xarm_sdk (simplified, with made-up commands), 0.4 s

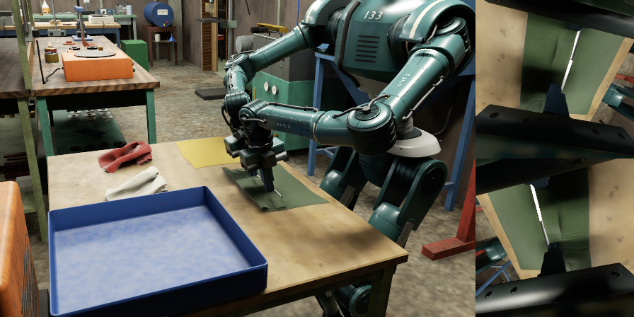R 379 -62 29, -25 -1 -97, 97 1 -25, 0. L 382 47 29, -24 0 -97, -97 1 24, 0. Base. Camera 873 958 518, -37 -85 -37, -92 40 2
right.set_servo_cartesian([378.7, -62.4, 28.8, -165.5, 0.4, 91.0])
right.set_gripper_position(0)
left.set_servo_cartesian([382.3, 46.7, 28.9, 166.3, -0.1, -90.4])
left.set_gripper_position(0)
base.move(0.0, 0.0, 0.0)

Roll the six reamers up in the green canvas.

right.set_servo_cartesian([373.2, -62.7, 27.7, -165.4, 0.5, 91.0])
left.set_servo_cartesian([376.7, 46.9, 27.8, 166.2, -0.1, -90.3])
base.move(-0.2, 0.1, 0.0)
